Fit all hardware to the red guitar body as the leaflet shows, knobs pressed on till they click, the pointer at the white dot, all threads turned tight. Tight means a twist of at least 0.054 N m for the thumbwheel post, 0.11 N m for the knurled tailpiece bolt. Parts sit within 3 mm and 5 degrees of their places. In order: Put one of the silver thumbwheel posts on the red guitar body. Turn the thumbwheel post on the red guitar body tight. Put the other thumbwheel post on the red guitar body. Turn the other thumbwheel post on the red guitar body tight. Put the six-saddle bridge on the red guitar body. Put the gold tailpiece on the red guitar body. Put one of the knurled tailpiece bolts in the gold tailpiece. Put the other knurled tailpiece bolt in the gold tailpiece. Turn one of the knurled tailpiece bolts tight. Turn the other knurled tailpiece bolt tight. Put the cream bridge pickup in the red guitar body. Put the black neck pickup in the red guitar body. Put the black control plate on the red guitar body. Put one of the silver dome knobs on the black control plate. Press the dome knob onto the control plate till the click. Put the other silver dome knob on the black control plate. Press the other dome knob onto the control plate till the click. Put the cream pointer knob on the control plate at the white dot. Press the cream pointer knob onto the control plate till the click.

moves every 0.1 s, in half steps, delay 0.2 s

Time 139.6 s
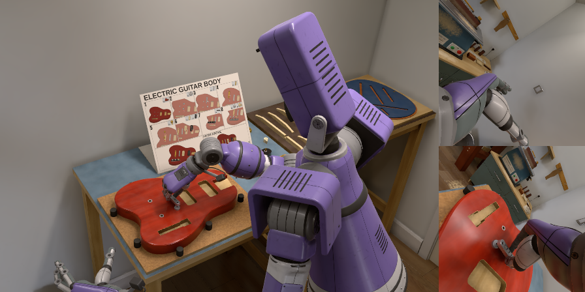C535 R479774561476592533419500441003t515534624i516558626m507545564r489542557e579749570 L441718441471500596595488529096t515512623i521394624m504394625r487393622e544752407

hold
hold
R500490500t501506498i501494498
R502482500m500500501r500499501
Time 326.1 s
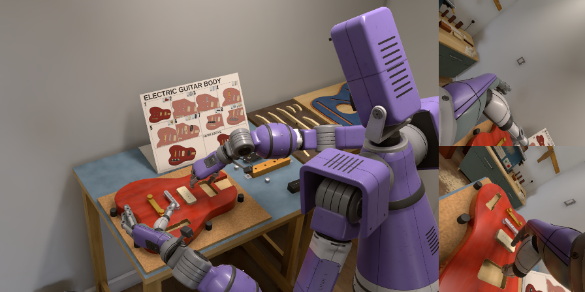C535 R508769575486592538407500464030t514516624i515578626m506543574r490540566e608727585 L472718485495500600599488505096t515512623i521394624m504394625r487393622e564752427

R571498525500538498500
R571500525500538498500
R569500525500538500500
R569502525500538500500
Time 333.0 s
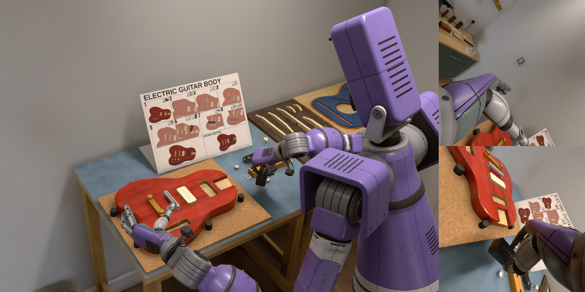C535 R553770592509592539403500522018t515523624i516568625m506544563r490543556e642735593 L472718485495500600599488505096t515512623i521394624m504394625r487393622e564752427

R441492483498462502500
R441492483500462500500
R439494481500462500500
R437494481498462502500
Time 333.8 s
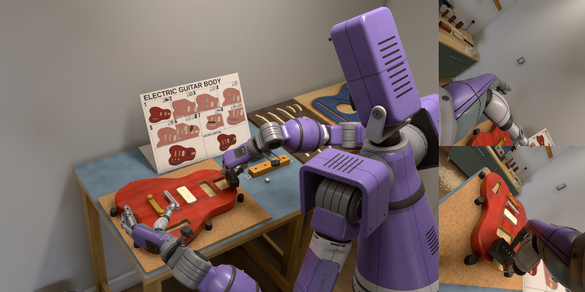C535 R523768584486592537407501463018t515523624i516568625m506544563r490543556e623727594 L472718485495500600599488505096t515512623i521394624m504394625r487393622e564752427

R439512485500476500500
R458522488500488500500
R478522493
hold
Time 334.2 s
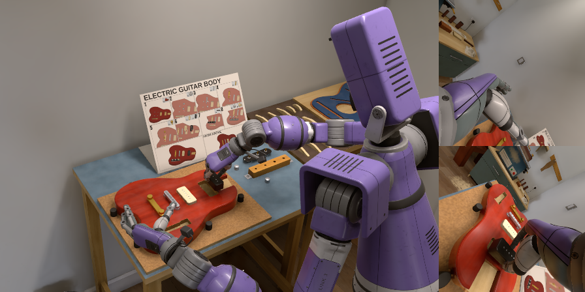C535 R511770581480592534415501447018t515523624i516568625m506544563r490543556e612725590 L471718485495500600599488505096t515512623i521394624m504394625r487393622e564752427

R500502500
hold
hold
hold
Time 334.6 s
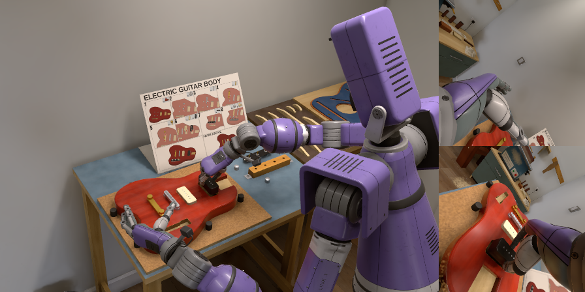C535 R509772581479592534415501447018t515523624i516568625m506544563r490543556e611725589 L472718485495500600599488505096t515512623i521394624m504394625r487393622e564752427

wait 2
R500500500500498500500
R498504500
R498506500498498500500
R500506498
R500504500
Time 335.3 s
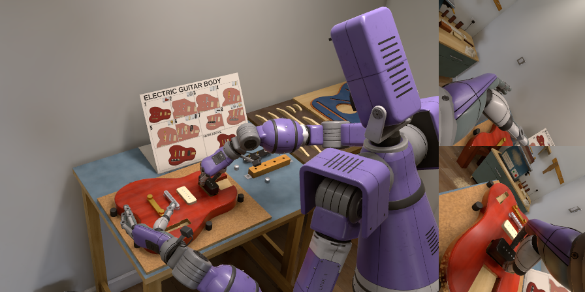C535 R509773581479592533416500445018t515523624i516568625m506544563r490543556e611725588 L472718485495500600599488505096t515512623i521394624m504394625r487393622e564752427

R500504500t502515496m500501500
R500506500
R502506500
R502506500
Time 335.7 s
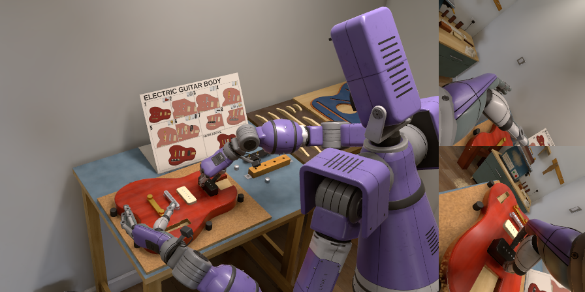C535 R509774581479592533416500445018t515523624i516568625m506545563r490543556e611726588 L472718485495500600599488505096t515512623i521394624m504394625r487393622e564752427

R500508500
R500508500
R500508500
R500508500
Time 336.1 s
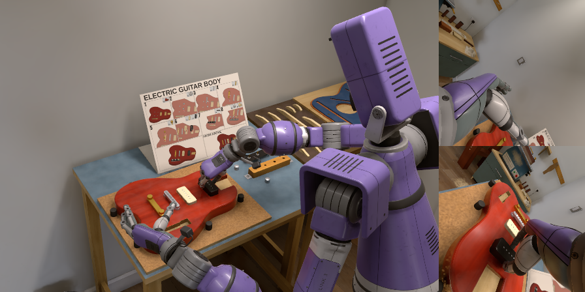C535 R509776581479592533416500445018t516523624i516568625m506545563r490543556e611726588 L472718485495500600599488505096t515512623i521394624m504394625r487393622e564752427

R500508498
hold
R500502500
hold
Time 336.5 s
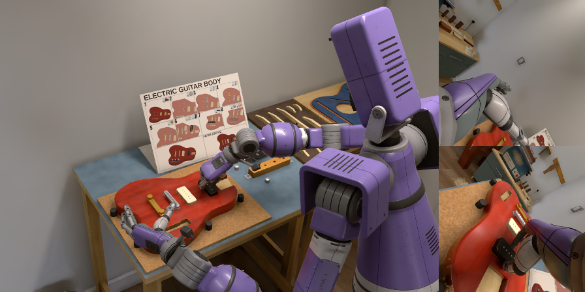C535 R509778581479592533416500445018t515523624i516568625m506545563r490543556e611727587 L472718485495500600599488505096t515512623i521394624m504394625r487393622e564752427

hold
R500504500t501508499i501493499
Rt501500500i500499500
Rt500499500i500501500
Rt500499500i500502500
Rt500498500i500503500
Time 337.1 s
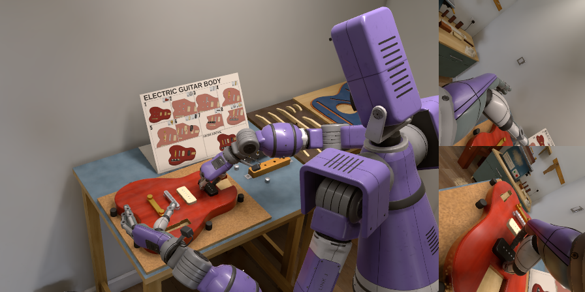C535 R509778581479592533416500445020t515521624i515568625m506545563r490543556e611727587 L472718485495500600599488505096t515512623i521394624m504394625r487393622e564752427

Rt500498500i500504500
Rt500496500i500505500
Rt501495500i501506500
hold
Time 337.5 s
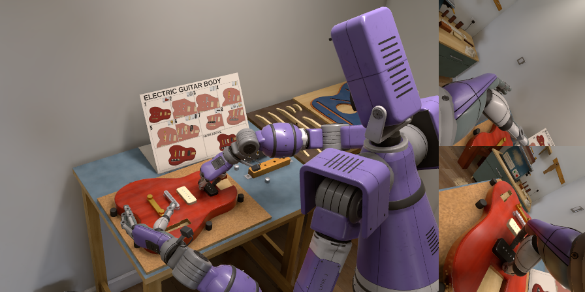C535 R509778581479592533416500445023t515520624i515571625m506545563r490543556e611727587 L472718485495500600599488505096t515512623i521394624m504394625r487393622e564752427

Rt501496500i501504501
Ri500504501
hold
Rt500502500
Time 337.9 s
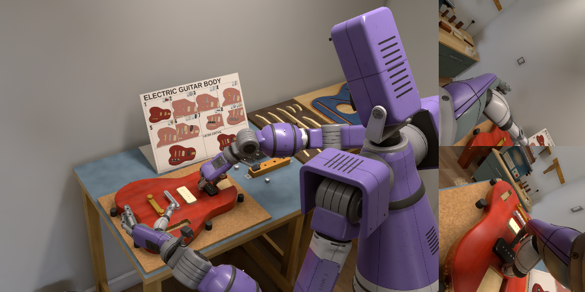C535 R509778581479592533416500445028t515516624i516573625m506545563r490543556e611727587 L472718485495500600599488505096t515512623i521394624m504394625r487393622e564752427

Rt500503500i500504501
Ri500505501
R500498500t500503500
R500486500t500501500i500505500
R500476500
R500470500i500499499m500499505r500498504
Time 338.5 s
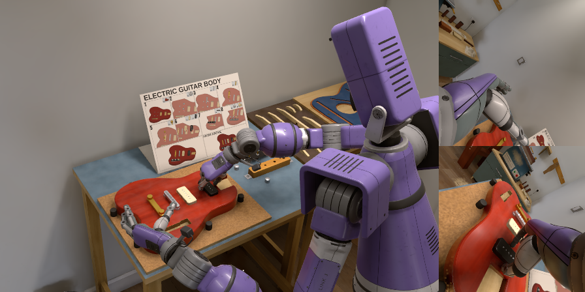C535 R509776581479592532416500445028t516518624i516577626m506545563r490543556e611727588 L472718485495500600599488505096t515512623i521394624m504394625r487393622e564752427

R500476500m500498507r500497506
R500488500i499498500m500498507r500498508
Rt499500500m500500506
Rm500500505r500500504
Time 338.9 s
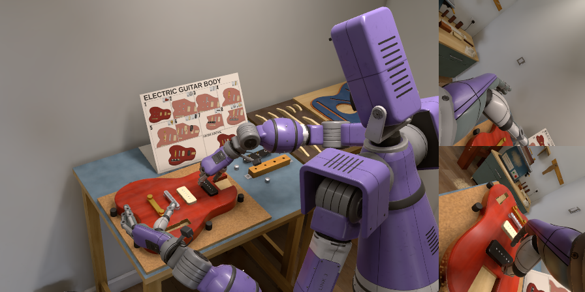C535 R509772581479592533416500445026t516518624i516576625m506543569r490540561e612725589 L472718485495500600599488505096t515512623i521394624m504394625r487393622e564752427

hold
Rt500499500i500502500
Rt500493501i500509501
Rt500482502i500520501r500500501
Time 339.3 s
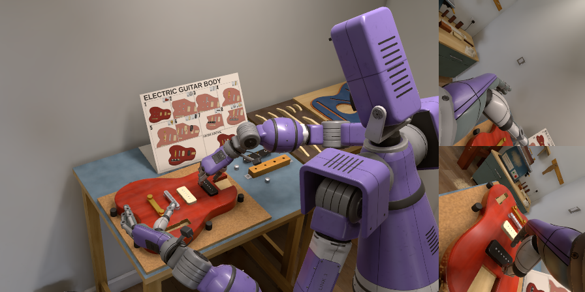C535 R509772581479592533416500445027t515518624i515576625m506543574r490540565e611725589 L472718485495500600599488505096t515512623i521394624m504394625r487393622e564752427

Rt500474500i500526499
Rt500477498i500521497
hold
Rt500494498
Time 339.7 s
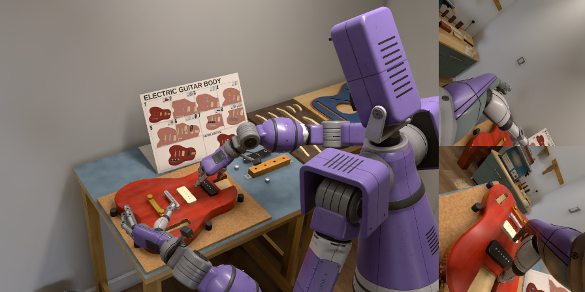C535 R509772581479592533416500445067t515491624i515604624m506543574r490540566e611725589 L472718485495500600599488505096t515512623i521394624m504394625r487393622e564752427

hold
hold
R500478500t500509502i500495502e500486510
R500460500t500515502i500489502
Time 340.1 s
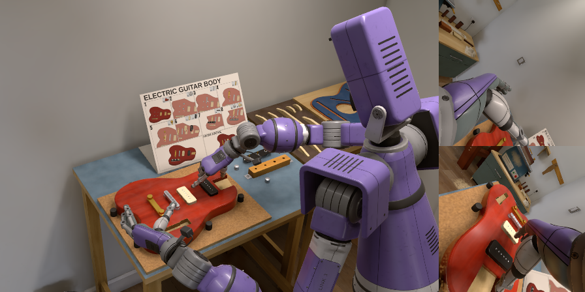C535 R509772581479592533416500445071t515488623i515606624m506543574r490540566e611725589 L472718485495500600599488505096t515512623i521394624m504394625r487393622e564752427

R500468500t500516499i500489502
Rt500511495i500488498
Rt500509489i500490493
Rt501510484i500490488
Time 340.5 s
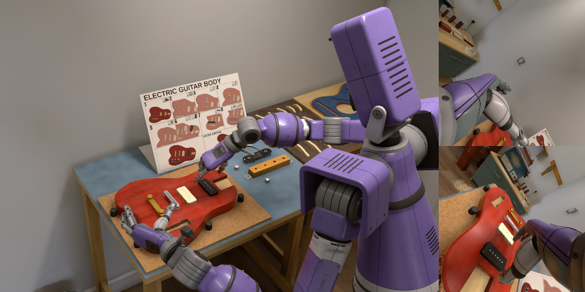C535 R509766581479592533416500445045t515506621i515590625m506543574r490540566e611722591 L472718485495500600599488505096t515512623i521394624m504394625r487393622e564752427

Rt501510487i501489484
Rt501512492i501490489
Rt501511497i502490494
Rt501511499i501491499 B501500501
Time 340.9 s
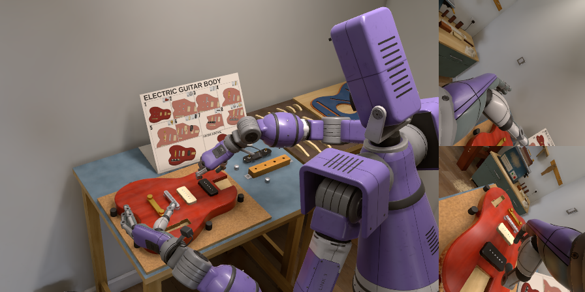C535 R509766581479592533416500445028t516518607i516577609m506543574r490540566e611722591 L472718485495500600599488505096t515512623i521394624m504394625r487393622e564752427

Ri501494499 B508501508
Ri501495500 B522502520
Rt499494500i500498499 B537503534
R492506506500500500500t500497499i501495498m500500498r500501498 B549504545
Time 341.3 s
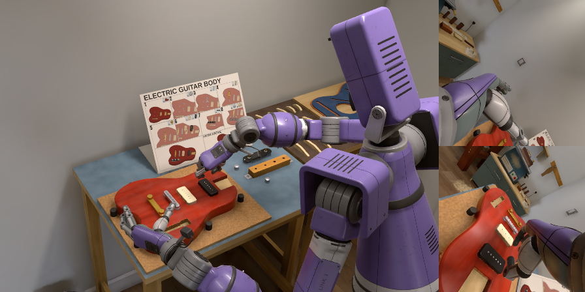C535 R502765579477592532419500442012t517528607i517568608m506543574r490540566e605722593 L468717482491499600599488509096t515512623i521394624m504394625r487393622e562752428

Rt500499500i500498500m500500501r500501500 B554505550
Rt501503500m500500501 B555506552
Rt501500500i500500501r500500501 B550506547
R502498496t500503499i500496499m500500499r500500499 B543505540
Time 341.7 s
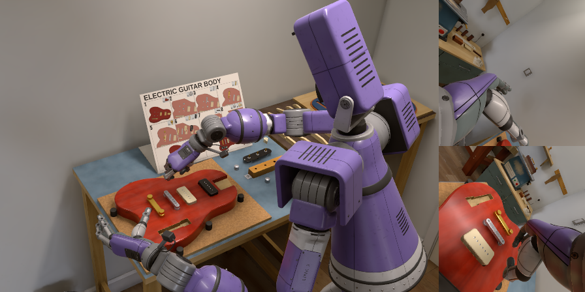C535 R473766575473592529427500432013t517526606i518565607m507543574r490541566e572722602 L453718474478500597597488522096t515512623i521394624m504394625r487393622e554752433

Rt500501500i500499500m499500500r500499500 B530503528
Ri500501500 B514501514
Rt500500501m500500501
hold
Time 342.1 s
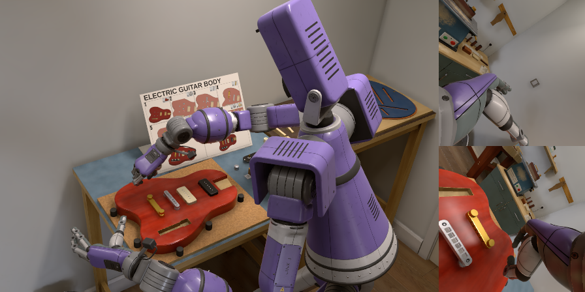C535 R454767569471592526434500425011t517528606i518564607m506543574r490540566e551722605 L443718467469500595594487531096t515512623i521394624m504394625r487393622e548752435

hold
hold
hold
hold
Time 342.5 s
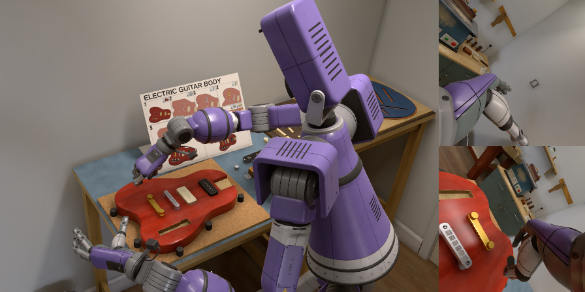C535 R455766569471592526433500425012t517528607i518566608m506543575r490540566e552722605 L444718467469500595594488531096t515512623i521394624m504394625r487393622e548752435

hold
hold
R502500500498502500500
R506502502494508498500e508512498
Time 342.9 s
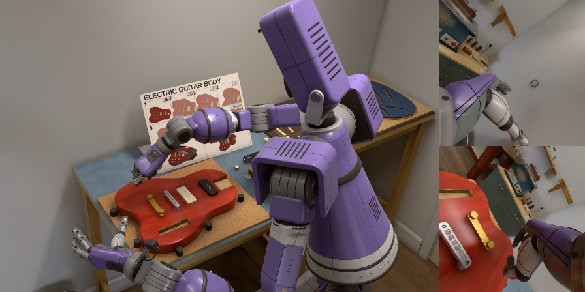C535 R456766569471592526433500426012t517528607i518566608m506543575r490540566e552722605 L444718467469500595594488531096t515512623i521394624m504394625r487393622e548752435

R514502505490514496500e514522497
R522502507486520495500e522532497
R525502515482528495500e532540497
R531504527478536493500e540546494
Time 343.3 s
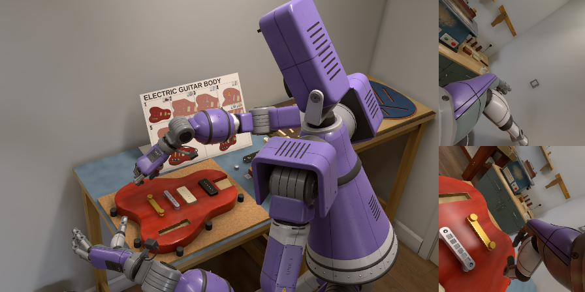C535 R458766570475594522426496432012t517528607i518566608m506543575r490540566e555727605 L444718467469500595594488531096t515512623i521394624m504394625r487393622e548752435

R538506542476544491500e548552492
R547508560474552491500e556554490
R559512581474562489500e567558489
R570514595476570489500e573552487
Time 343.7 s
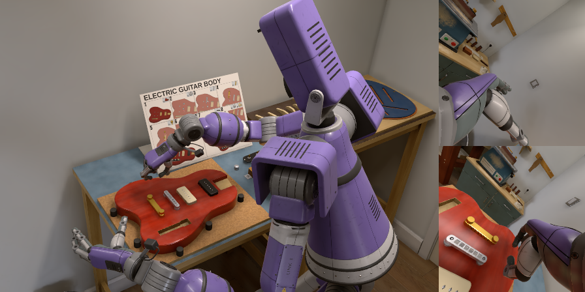C535 R468768578486598510408491461012t517528607i518566608m506543575r490540566e565738603 L444718467469500595594488531096t515512623i521394624m504394625r487393622e548752435

R585520610478578489500e579550485
R603522625480584489500e585546484
R622526635483588487500e591542482
R636522632489590487500e589532480
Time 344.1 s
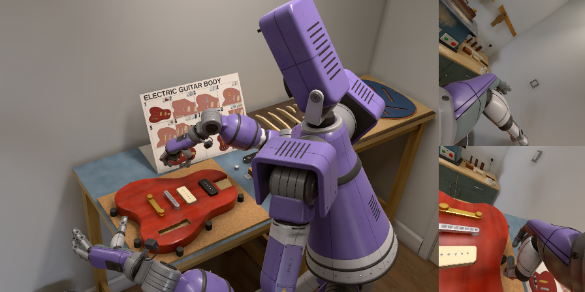C535 R490772605497600496404498527012t517528607i518566608m506543575r490540566e583749600 L444718467469500595594488531096t515512623i521394624m504394625r487393622e548752435

R651516629494592490500e589524480
R653508615498586490500e583516482
R658504605502582490500e579510481
R650496589506576492500e571504483
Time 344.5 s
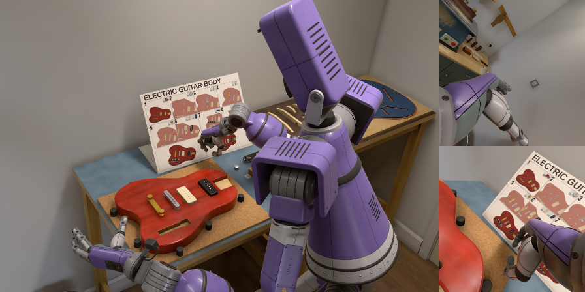C535 R519775628499600491435506576012t517528607i518566608m506543575r490540566e602755596 L444718467469500595594488531096t515512623i521394624m504394625r487393622e548752435

R635490570508566494500e561500487
R612486551508554494500e548498490
R589486536508542496500e538496494
R563488525506528496500
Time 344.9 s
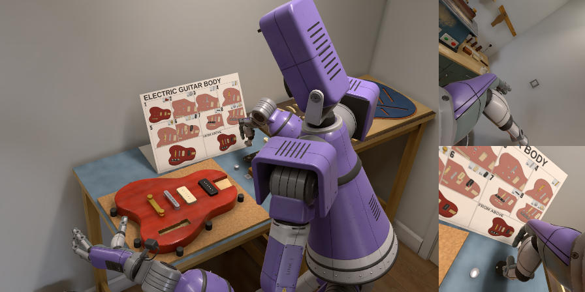C535 R552772645499600497485502599012t517528607i518566608m506543575r490540566e617755592 L444718467469499595594488531096t515512623i521394624m504394625r487393622e548752435

R533494513504514496500
R510496504502506498500
hold
hold
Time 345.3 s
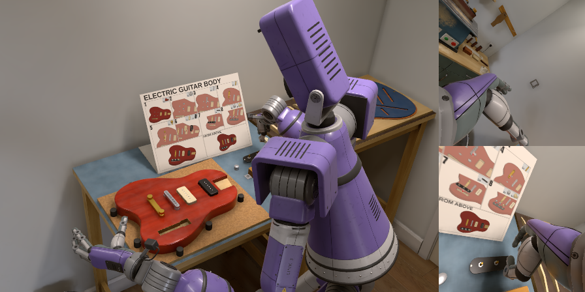C535 R558771648500600500495500600012t517528607i518566608m506543575r490540566e620755591 L444718467469500595594488531096t515512623i521394624m504394625r487393622e548752435

hold
R500526500
R500550500
R500554498
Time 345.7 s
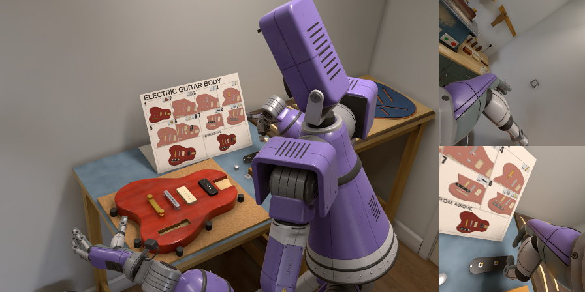C535 R558775648500600500495500600012t517528607i518566608m506543575r490540566e621755590 L444718467469500595594488531096t515512623i521394624m504394625r487393622e548752435

R502546498
R502526500
R500510500
hold
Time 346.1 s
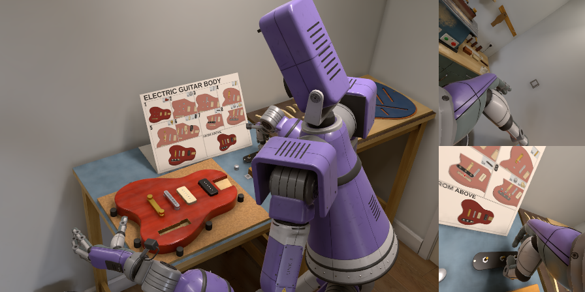C535 R558783648500600500495500600012t517528607i518566608m506543575r490540566e622756586 L444718467469500595594488531096t515512623i521394624m504394625r487393622e548752435

hold
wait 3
R498522498
R498542498502498500500
R500544498
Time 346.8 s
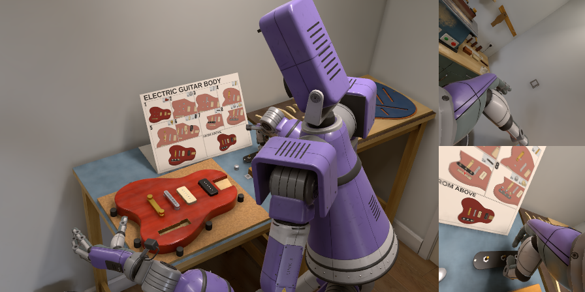C535 R558783648500600500495500600012t517528607i518566608m506543575r490540566e622756586 L444718467469500595594488531096t515512623i521394624m504394625r487393622e548752435

R500536500
R500520500
hold
hold
